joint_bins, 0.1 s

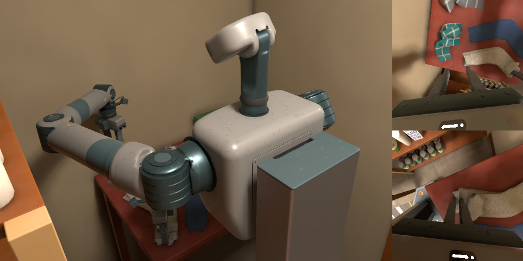R joints 58 -3 -98 102 -122 92 49, 358 149 15, 0 0 -100, 86 -52 0, 10. L joints 89 23 -94 71 -90 85 -19, 730 144 211, 0 0 -100, -93 -37 0, 52. Torso joints 795. Base. Camera -480 497 980, 74 -45 -50, -56 -83 -7

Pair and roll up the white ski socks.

128 128 128 128 128 128 128 21 128 128 128 128 128 128 128 103 128 128 128 128
